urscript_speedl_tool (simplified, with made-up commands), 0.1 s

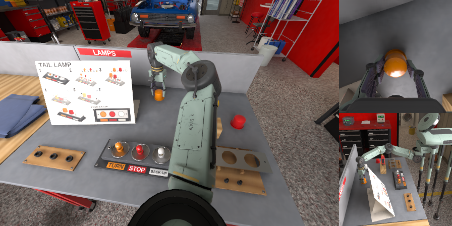R -64 471 647, 0 100 0, 92 0 -39, 54. Base. Head 8 45. Camera 510, 0 71 71, 100 0 0

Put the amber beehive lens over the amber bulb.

speedl(in_tool([-0.009, 0.004, -0.061, 0.00, 0.00, 0.00]), a=5)
rq_move(151)
set_base([0.000, 0.000, 0.00])
set_head([0.00, 0.00])
